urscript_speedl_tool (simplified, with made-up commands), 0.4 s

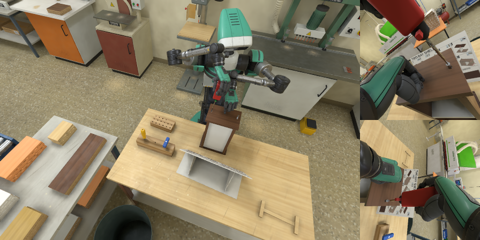R 227 697 726, -30 92 -27, 69 1 -73, 29, tips 11 29 122, 25 79 125, 3 66 124, -12 61 120, -27 65 109. L 305 858 718, -4 94 -33, 6 33 94, 0, tips 21 -44 80, 17 -50 125, 6 -43 74, -10 -40 66, -22 -39 60. Base. Camera 1209, 2 80 60, 100 -3 0

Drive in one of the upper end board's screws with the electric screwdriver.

right: speedl(in_tool([0.002, 0.001, 0.001, 0.00, 0.00, 0.00]), a=5)
right: rq_move(220)
right: set_thumb([0.000, 0.000, 0.000])
right: set_index([0.000, 0.000, 0.000])
right: set_middle([0.000, 0.000, 0.000])
right: set_ring([-0.002, 0.005, 0.002])
right: set_little([0.000, 0.000, 0.000])
left: speedl(in_tool([0.000, 0.000, 0.000, 0.00, 0.00, 0.00]), a=5)
left: rq_move(255)
left: set_thumb([0.000, 0.000, 0.000])
left: set_index([0.000, 0.000, 0.000])
left: set_middle([0.000, 0.000, 0.000])
left: set_ring([0.000, 0.000, 0.000])
left: set_little([0.000, 0.000, 0.000])
set_base([0.000, 0.000, 0.000])
